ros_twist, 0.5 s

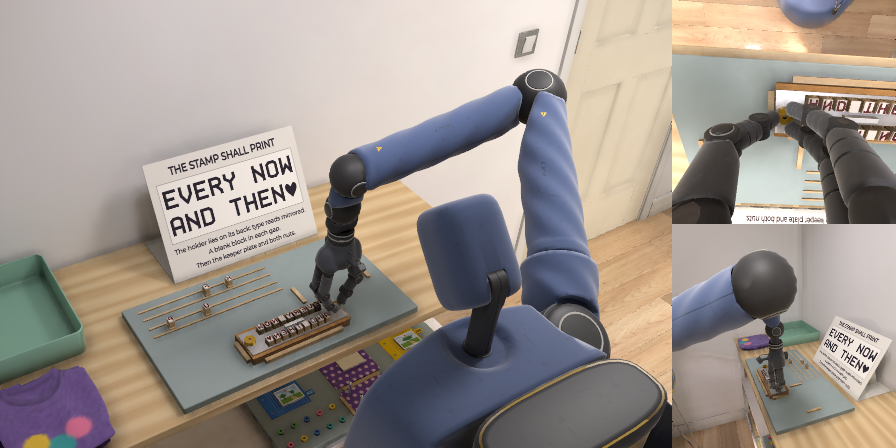R 620 -148 74, 0 0 -100, -2 100 0, 6, tips 0 -17 178, 15 11 179, -15 12 180. Base. Camera -499 650 1310, 66 -46 -60, -54 -84 6

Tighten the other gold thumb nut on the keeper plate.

twist: {linear: {x: 0.000, y: 0.000, z: -0.002}, angular: {x: -0.01, y: 0.01, z: -1.85}}
gripper: {position: 0.000}
thumb: {thumb_x: 0.000, thumb_y: -0.001, thumb_z: -0.003}
index: {index_x: 0.000, index_y: -0.001, index_z: -0.002}
middle: {middle_x: 0.000, middle_y: -0.001, middle_z: -0.003}
cmd_vel: {linear: {x: 0.000, y: 0.000}, angular: {z: 0.000}}
